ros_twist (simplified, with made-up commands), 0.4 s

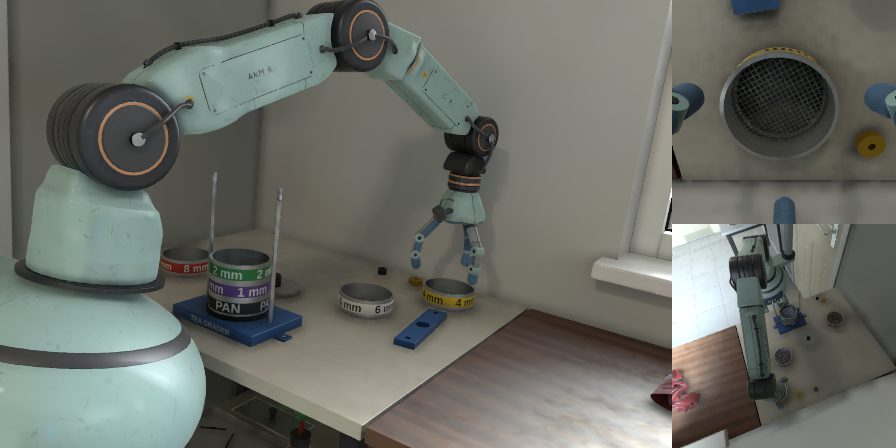R 586 -238 825, 0 1 -100, 60 80 0, 116, tips 0 -66 147, 57 33 147, -57 33 147. Base. Camera -576 -576 1168, 87 44 -23, 47 -88 10

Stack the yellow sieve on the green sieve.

twist: {linear: {x: -0.004, y: -0.004, z: -0.018}, angular: {x: 0.00, y: 0.00, z: 0.00}}
gripper: {position: 0.117}
thumb: {thumb_x: 0.000, thumb_y: 0.000, thumb_z: 0.000}
index: {index_x: 0.000, index_y: 0.000, index_z: 0.000}
middle: {middle_x: 0.000, middle_y: 0.000, middle_z: 0.000}
cmd_vel: {linear: {x: 0.000, y: 0.000}, angular: {z: 0.000}}
